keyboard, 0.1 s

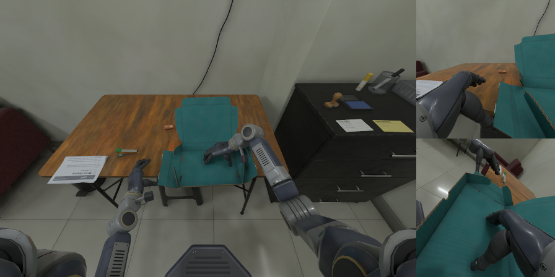R 48 623 400, -5 100 -4, -99 -4 12, 96, tips 15 -13 122, 21 106 124, 4 106 125, -13 107 121, -28 105 102. L -244 600 340, 32 67 67, 52 46 -72, 96, tips 10 11 123, 21 -103 125, 4 -106 125, -13 -107 121, -28 -105 102. Base. Head 0 48. Camera 638, 0 74 67, 100 0 0

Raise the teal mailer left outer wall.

R> x7 L> d5 r10 w1 k1 j3
